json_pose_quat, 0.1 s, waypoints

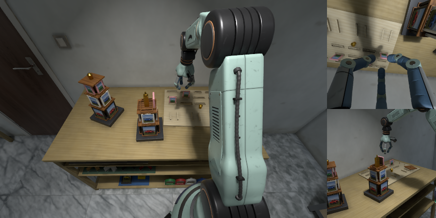R 492 -273 284, 8 -4 -100, 82 57 5, 31, tips 0 -24 147, 20 12 147, -20 12 146. Base. Head -34 47. Camera 35 166 764, 56 -38 -73, -56 -83 0
{"arm": {"position": [0.492, -0.273, 0.284], "rotation": [0.044, 0.463, 0.885, 0.003], "gripper": 0.031, "thumb": [0.000, -0.024, 0.147], "index": [0.020, 0.012, 0.147], "middle": [-0.020, 0.012, 0.146]}, "base": [0.000, 0.000, 0.000], "head": [-0.593, 0.826]}

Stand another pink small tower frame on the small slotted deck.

{"arm": {"position": [0.492, -0.361, 0.245], "rotation": [0.099, 0.632, 0.767, -0.044], "index": [0.021, 0.012, 0.147]}, "head": [-0.583, 0.824]}
